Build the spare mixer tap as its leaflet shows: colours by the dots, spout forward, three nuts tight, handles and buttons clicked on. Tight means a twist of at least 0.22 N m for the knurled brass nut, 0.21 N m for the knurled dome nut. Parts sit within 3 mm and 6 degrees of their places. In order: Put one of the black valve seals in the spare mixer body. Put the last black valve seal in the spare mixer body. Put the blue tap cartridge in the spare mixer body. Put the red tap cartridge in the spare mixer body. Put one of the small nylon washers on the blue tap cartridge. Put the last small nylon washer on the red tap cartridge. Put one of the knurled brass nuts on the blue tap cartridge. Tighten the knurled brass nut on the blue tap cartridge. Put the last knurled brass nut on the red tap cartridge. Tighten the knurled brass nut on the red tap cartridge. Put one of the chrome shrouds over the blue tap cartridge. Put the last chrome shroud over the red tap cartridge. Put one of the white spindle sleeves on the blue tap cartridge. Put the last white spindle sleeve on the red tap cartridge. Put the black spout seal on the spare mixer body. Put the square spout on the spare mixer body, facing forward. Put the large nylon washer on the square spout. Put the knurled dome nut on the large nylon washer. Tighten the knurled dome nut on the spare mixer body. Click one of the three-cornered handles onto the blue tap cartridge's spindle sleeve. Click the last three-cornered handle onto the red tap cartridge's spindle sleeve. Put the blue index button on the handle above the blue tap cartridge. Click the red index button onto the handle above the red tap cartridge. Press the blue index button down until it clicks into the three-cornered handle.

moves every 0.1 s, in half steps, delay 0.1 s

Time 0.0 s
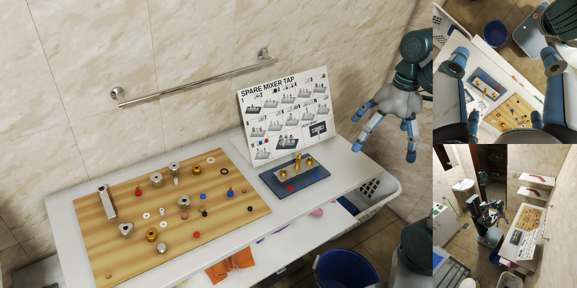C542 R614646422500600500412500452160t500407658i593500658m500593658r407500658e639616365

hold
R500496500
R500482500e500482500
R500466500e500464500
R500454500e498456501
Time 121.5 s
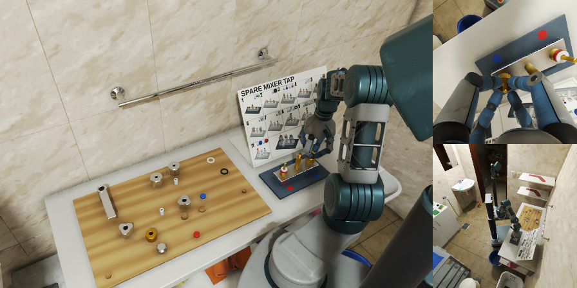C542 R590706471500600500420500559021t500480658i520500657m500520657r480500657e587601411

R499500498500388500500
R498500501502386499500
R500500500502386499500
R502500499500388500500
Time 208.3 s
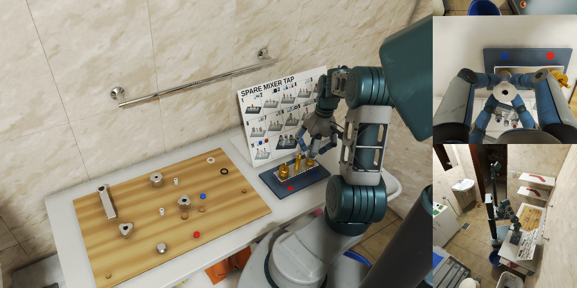C542 R590704471500600500404500526037t500472657i528500657m500528657r472500657e587601410

R500534500
R500524500
R500516500
hold
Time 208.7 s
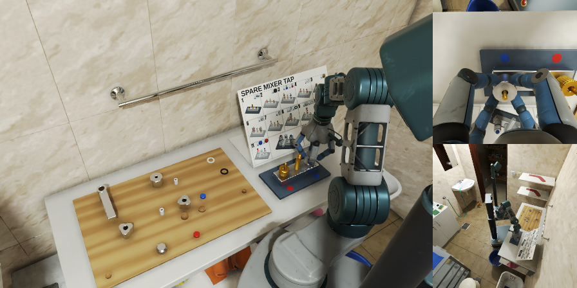C542 R590711471500600500403500526037t500472657i528500657m500528657r472500657e588603413

R500502500
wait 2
Rt500506497i489500495m500489495r512500495
Rt500500499i501500500m500499500r501500500
Rt500498500i502500500m500502500r498500500
Rt500496500i504500500m500504500r496500500
Rt500494501i505500500m500506500r493500500
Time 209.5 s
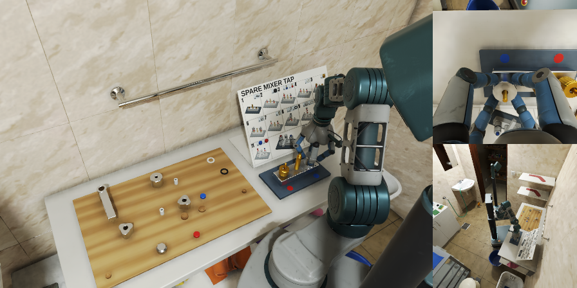C542 R590712471500600500404500526041t500470656i530500657m500530657r470500658e588603413

Rt500494501i505500500m500506500
Rt500497501m500504500
hold
R499496498
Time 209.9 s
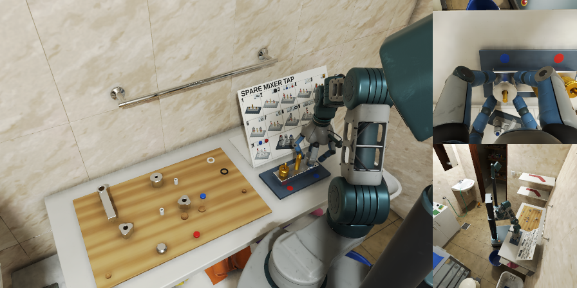C542 R590712471500600500404500526053t500464657i535500657m500536657r464500658e588603413

R499488498
R500478500
R500464500
R497452500
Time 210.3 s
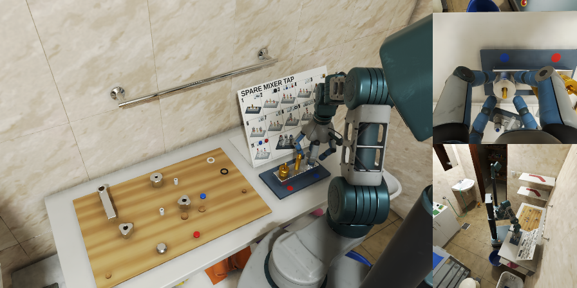C542 R590709471500600500404500526053t500464658i536500657m500536657r464500658e588603412

R492444499
R476442498
R452442493
R425452488
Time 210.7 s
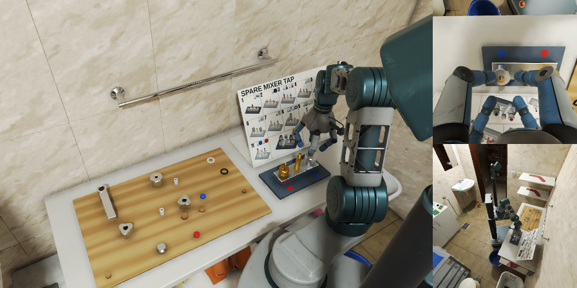C542 R586697471500600501404500526053t500464658i536500657m500536657r464500658e587599407

R405472485
R396490487
R395502485
R394508483
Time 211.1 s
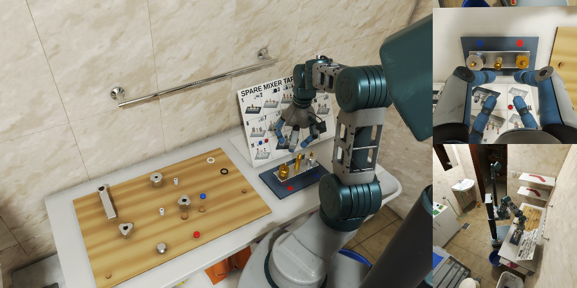C542 R566692468500600501404500526053t500464658i536500657m500536657r464500658e580597403

R394512483e465504513
R392512485e463506514
R394512483
R394512483
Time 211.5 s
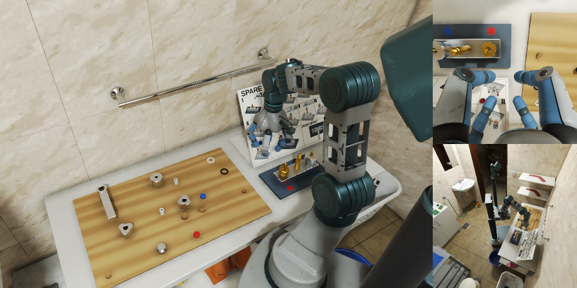C542 R544694464500600500404500527053t500464658i536500657m500536657r464500658e572597405

R395512485
R395510485
R392510485
R394512483
